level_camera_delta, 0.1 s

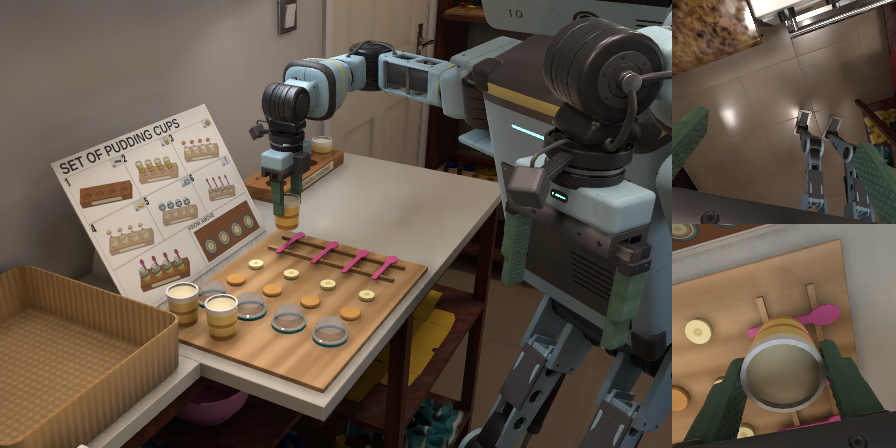R -84 588 1326, 0 100 1, 48 -1 88, 54. L 209 336 557, 0 100 0, -51 0 86, 110. Base. Camera 1560, 1 43 90, 100 -2 0

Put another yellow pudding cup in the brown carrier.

R503499553501500500494 L500500500 B500500500
